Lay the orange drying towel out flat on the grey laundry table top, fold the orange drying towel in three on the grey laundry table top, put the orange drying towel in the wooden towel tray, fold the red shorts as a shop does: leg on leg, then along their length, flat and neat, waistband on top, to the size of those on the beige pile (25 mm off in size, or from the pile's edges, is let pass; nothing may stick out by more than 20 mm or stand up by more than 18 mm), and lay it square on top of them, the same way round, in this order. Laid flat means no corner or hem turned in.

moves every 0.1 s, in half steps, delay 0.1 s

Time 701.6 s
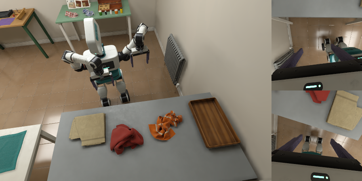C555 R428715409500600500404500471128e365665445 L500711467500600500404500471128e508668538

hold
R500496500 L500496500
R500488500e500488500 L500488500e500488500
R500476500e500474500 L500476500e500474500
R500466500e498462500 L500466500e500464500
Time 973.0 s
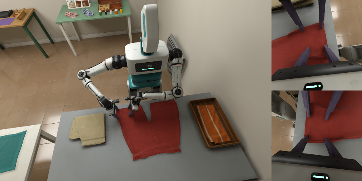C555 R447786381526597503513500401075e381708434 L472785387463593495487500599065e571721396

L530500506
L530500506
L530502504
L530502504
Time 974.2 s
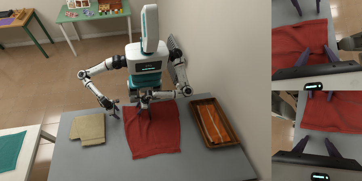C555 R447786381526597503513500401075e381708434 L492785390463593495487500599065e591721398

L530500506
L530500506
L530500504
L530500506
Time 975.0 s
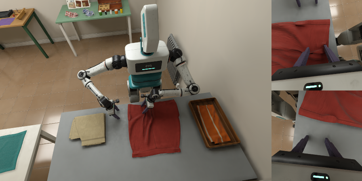C555 R447786381526597503513500401075e381708434 L505784392464593495487500599065e604719402

L527442510502500482500
L525446509504500484500
L515466506503500490500
hold
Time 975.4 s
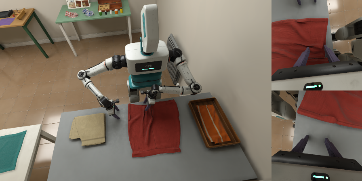C555 R447786381526597503513500401075e381708434 L510772394474596496487500599065e603712398

hold
hold
R502486502 L516494504
R501472504 L531486510
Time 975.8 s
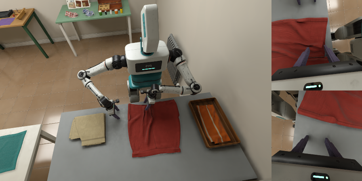C555 R447785381526597503513500401075e381707434 L512772394475597497487500599065e604710398

R503466504 L537484513
R509468505 L537486513
R539480511500504500500 L537486513
R570494519500510500500 L535486513
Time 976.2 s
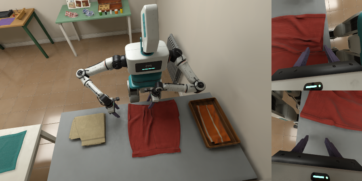C555 R451778383526597503512500401075e381706434 L520768397474597497487500599065e612708401

R586500523500512500500 L521492507
R588500521500512500500
R586500521502512500500
R580502522502512498500
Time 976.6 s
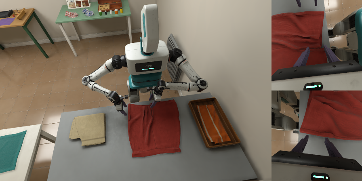C555 R470778388525597501502500400075e390724427 L523767398474597497487500599065e615708403

R551510515 L500500500
R517520506500502500500
R502524500
R500522500
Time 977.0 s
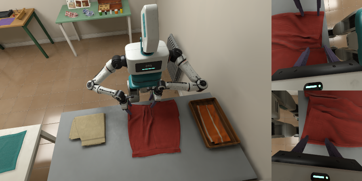C555 R477782389526597500499500400075e395730426 L523767398475597497487500599065e615707403

R502522500
R500522500
R491514495500496500500
R481504490498494500500
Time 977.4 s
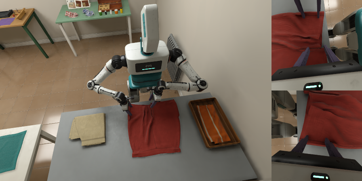C555 R477786389526597500500500400075e395731427 L523767398475597497487500599065e615707403

R475500489500494500500
R475500489500494500500
R475500489500494500500
R475502489500492500500
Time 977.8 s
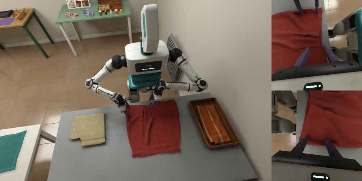C555 R471786387526597501505500400075e391726428 L523767398474597497487500599065e615708403

R475502489500492500500
R477500489500494500500
R477502489500494500500
R477502489500494500500
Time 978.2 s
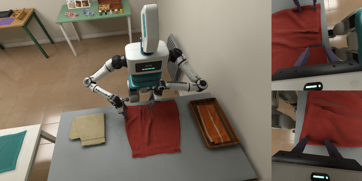C555 R466786384526597503510500400075e389723428 L523767398474597497487500599065e615708403

R477500489500494500500
R479502489500492500500
R481502488500492502500
R479500487500494502500
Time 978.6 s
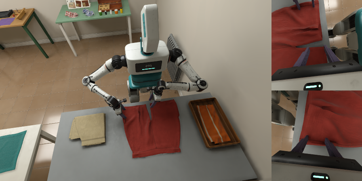C555 R461786382526597504516500401075e388720428 L523767398475597497487500599065e615708403

R479502487500494500500
R479502487500494500500
R481500488500494500500
R481502490500494500500
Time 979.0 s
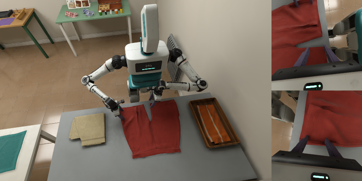C555 R457786379526597506521500402075e387718428 L523767398475597497487500599065e615708403

R481502490500494500500
R481500490500494500500
R487502492500496502500
R496502498
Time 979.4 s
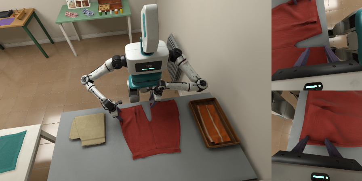C555 R453786377525597507525500403075e386717428 L523767398475597497487500599065e615708403

hold
hold
L460510495501500496492
L419518490501500494483
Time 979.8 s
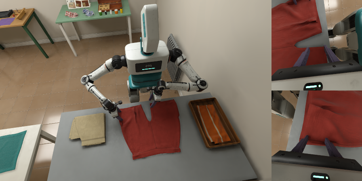C555 R454786377525597506525500403075e386717428 L519768398475597497487500599065e611708400

L403522488501500492500
L407524488499500492483
L407522488499500492500e386504473
L405522488501500494492e389498482
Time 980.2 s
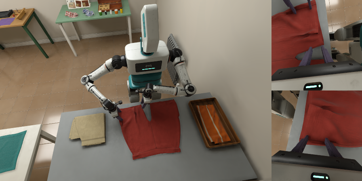C555 R454786377525597506525500403075e386717428 L501772395481598497487500599040e592710393

L405522488501500494500e392500492
L413522487501500494500
L449524491
L486526498498500500500
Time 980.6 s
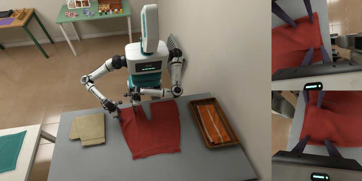C555 R453786377525597506525500403075e386717428 L482777393487599499487499599032e568711391

L504526499
L506524501
L504526501
L504524501
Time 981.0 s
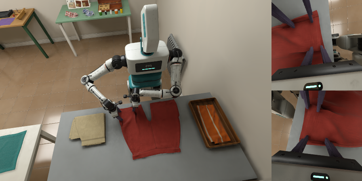C555 R453786377525597506525500403075e386717428 L482784393486599498487500599032e566714393

L504514499
hold
L501488492
L500472486
